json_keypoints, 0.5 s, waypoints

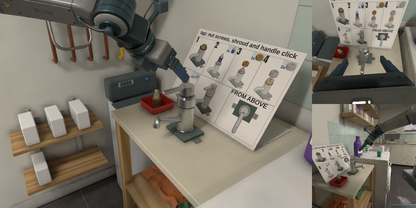R 584 -72 1012, 69 -8 -72, -13 -99 -1, 98. Base. Camera 97 -405 1235, 70 54 -47, 61 -80 -1
{"arm": {"points": [500.8, -62.6, 1098.0, 591.5, -14.1, 1012.7, 575.8, -130.8, 1010.9]}, "base": [0.0, 0.0, 0.000]}

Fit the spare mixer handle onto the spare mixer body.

{"arm": {"points": [499.2, -60.5, 1097.6, 590.7, -11.1, 1012.5, 574.2, -130.7, 1011.0]}, "base": [0.0, 0.0, -0.001]}
